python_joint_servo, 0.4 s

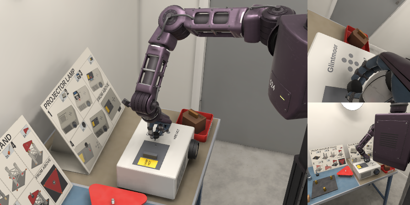R joints 80 42 -130 91 -93 76 17, 377 -291 951, 9 -1 -100, -81 -58 -7, 18, tips 13 24 104, 21 54 105, 6 56 105, -8 35 48, -18 34 43. Torso joints 874. Base. Camera 641 911 1926, -17 -81 -57, -98 19 2
arm.servo_j([1.402, 0.735, -2.268, 1.581, -1.617, 1.335, 0.302])
arm.gripper.move(0.018)
arm.move_thumb(0.013, 0.024, 0.104)
arm.move_index(0.021, 0.054, 0.105)
arm.move_middle(0.006, 0.056, 0.105)
arm.move_ring(-0.008, 0.035, 0.048)
arm.move_little(-0.018, 0.034, 0.043)
torso.move(0.874)
base.move(0.000, 0.000, 0.000)

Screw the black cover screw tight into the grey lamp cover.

arm.servo_j([1.433, 0.626, -2.377, 1.565, -1.621, 1.331, 0.125])
arm.gripper.move(0.003)
arm.move_thumb(0.016, 0.044, 0.097)
arm.move_index(0.019, 0.043, 0.101)
arm.move_middle(0.005, 0.047, 0.101)
arm.move_ring(-0.008, 0.035, 0.047)
arm.move_little(-0.018, 0.035, 0.043)
torso.move(0.873)
